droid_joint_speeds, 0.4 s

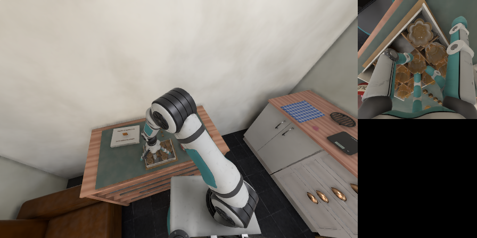R joints -46 42 112 1 26 34, 396 347 64, 0 1 -100, 98 19 0, 39, tips 0 -29 146, 100 -33 140, 16 22 146, -16 22 146, -100 -32 140. Torso joints 838. Base. Camera 18 187 899, 64 -2 -77, -3 -100 0

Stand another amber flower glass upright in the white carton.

[0.10, -0.21, 0.13, -0.02, 0.09, -0.11, 0.59, 0.000, -0.031, 0.002, 0.023, -0.007, -0.018, 0.018, 0.025, 0.001, -0.018, 0.025, 0.003, -0.022, -0.006, -0.017, 0.000, 0.000, 0.000, 0.000]
